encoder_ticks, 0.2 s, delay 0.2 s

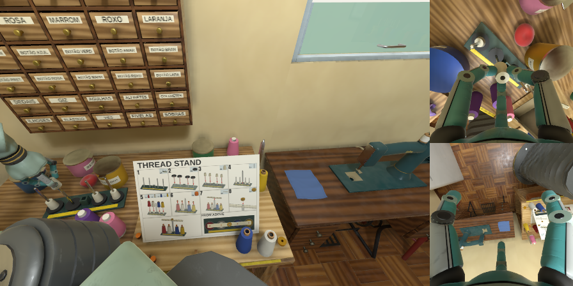R joints 155 56 -114 102 -110 149 76, 336 -337 1405, 0 0 -100, 0 100 0, 142, tips 0 -82 147, 71 41 147, -71 41 147. L joints 118 127 -103 83 -140 105 -46, 90 766 1016, 14 12 -98, 85 49 18, 21, tips 0 19 146, 15 -8 146, -16 -9 146. Torso joints 491. Base. Camera 92 50 1536, 63 43 -65, 57 -82 0
3807,2685,749,3211,797,3739,2917,142,0,-82,147,71,41,147,-71,41,147,3386,3488,880,2995,454,3246,1525,21,0,19,146,15,-8,146,-16,-9,146,491,0,0,2048

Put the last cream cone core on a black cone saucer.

3808,2684,747,3209,797,3741,2915,142,0,-82,147,71,41,147,-71,41,147,3457,3507,792,2965,443,3183,1532,6,-1,11,142,8,-4,143,-6,-1,141,490,0,0,2048
